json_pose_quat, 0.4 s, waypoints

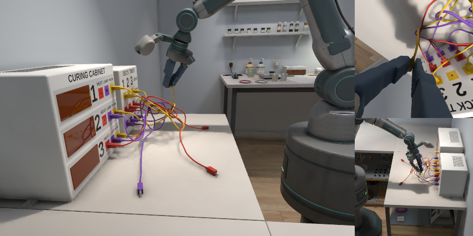R 621 133 182, 39 -3 -92, 47 87 17, 10. Base. Camera 164 904 314, 45 -84 -30, -88 -47 -3
{"arm": {"position": [0.621, 0.133, 0.182], "rotation": [0.197, 0.254, 0.946, 0.036], "gripper": 0.010}, "base": [0.000, 0.000, 0.000]}

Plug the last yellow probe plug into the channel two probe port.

{"arm": {"position": [0.628, 0.169, 0.204], "rotation": [0.192, 0.027, 0.978, 0.083], "gripper": 0.000}}
